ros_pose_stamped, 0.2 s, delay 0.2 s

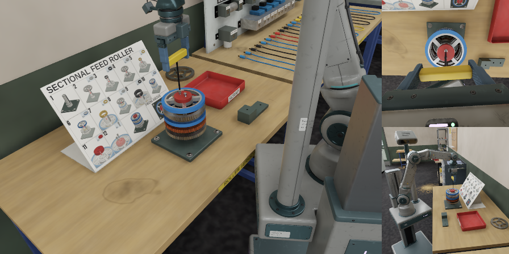R 218 464 295, -1 -1 -100, 90 -44 0, 89. Base. Camera -630 281 682, 79 15 -59, 13 -99 -7
pose: {position: {x: 0.2177, y: 0.4637, z: 0.2946}, orientation: {x: 0.847, y: 0.531, z: -0.004, w: 0.001}}
gripper: {position: 0.0891}
base: {forward: 0.0000, left: 0.0000, turn_left: 0.000}

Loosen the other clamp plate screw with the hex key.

pose: {position: {x: 0.2196, y: 0.4646, z: 0.2947}, orientation: {x: 0.994, y: 0.109, z: -0.004, w: 0.000}}
gripper: {position: 0.0792}
base: {forward: -0.0001, left: 0.0000, turn_left: 0.000}
